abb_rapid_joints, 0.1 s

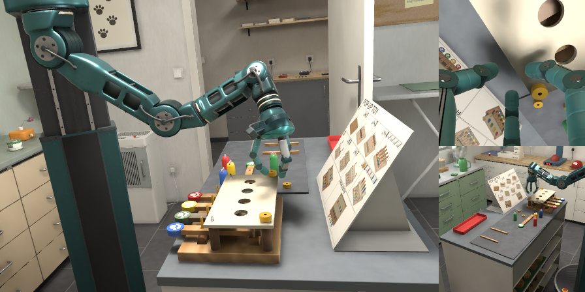R joints -65 46 71 -36 -96 -125, 373 470 137, 0 1 -100, -100 2 0, 36, tips 0 -27 152, 23 13 152, -23 13 152. Torso joints 678. Base. Camera 1151 66 466, -91 30 -28, 34 94 -10
MoveAbsJ [-64.6,46.1,70.9,-36.0,-96.2,-124.8], vmax, fine, tool0;
g_MoveTo 36.5;
Set_thumb [0.0,-26.5,152.0];
Set_index [23.4,13.5,152.1];
Set_middle [-22.6,13.1,152.5];
Set_torso [677.7];
Set_base [0.0,0.0,0.0];

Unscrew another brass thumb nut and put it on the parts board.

MoveAbsJ [-58.9,47.8,67.2,-38.6,-98.7,-119.2], vmax, fine, tool0;
Set_thumb [0.0,-25.8,151.9];
Set_index [23.5,13.4,152.1];
Set_middle [-22.9,13.3,152.6];
